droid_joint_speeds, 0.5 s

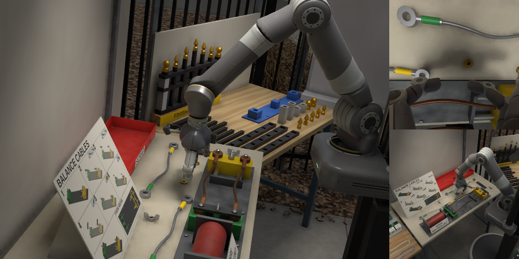R joints -24 32 -22 115 2 42 80, 543 25 902, 0 -7 -100, -11 -99 7, 48, tips 0 -37 158, 30 124 158, 0 35 160, -30 124 157. Torso joints 776. Camera 548 1756 1751, 0 -93 -38, -99 -5 13

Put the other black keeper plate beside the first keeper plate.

[-0.51, -0.20, 0.00, 0.11, -0.05, 0.09, 0.46, 0.68, 0.000, 0.000, 0.000, 0.000, 0.000, 0.000, 0.000, 0.000, 0.000, 0.000, 0.000, 0.000, 0.000]
